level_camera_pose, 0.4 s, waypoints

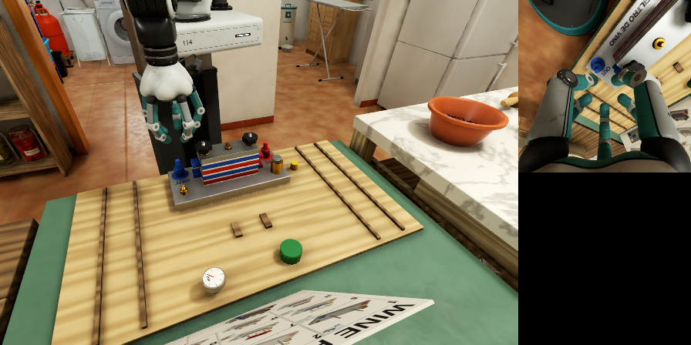R -177 306 518, 0 100 0, 16 0 -99, 44, tips 0 -30 147, 29 -10 147, 18 25 146, -17 24 147, -28 -9 146. Base. Camera 481, 2 63 78, 100 -3 0
R456576380500600500516500401044t500500500i500500500m500500500r500500500l500500500 B500500500

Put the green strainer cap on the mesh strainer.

R473570366500600500527500404051t500496500i504499500m502503500r498503500l496499500
